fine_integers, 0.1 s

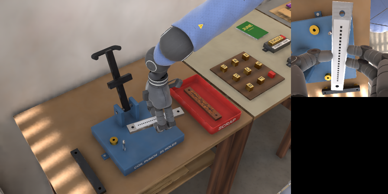R 578 128 925, 0 -1 -100, -98 20 0, 26, tips 0 -25 158, 15 23 159, -15 23 159. Camera -11 579 1779, 58 -40 -71, -57 -82 -1
57767,12840,92483,19850,-24247,30,2560,0,-2499,15754,1517,2306,15924,-1517,2316,15922

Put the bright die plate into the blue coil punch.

56736,14622,91392,22176,-22235,-152,1072,0,-759,14800,1517,792,15241,-1517,870,15234
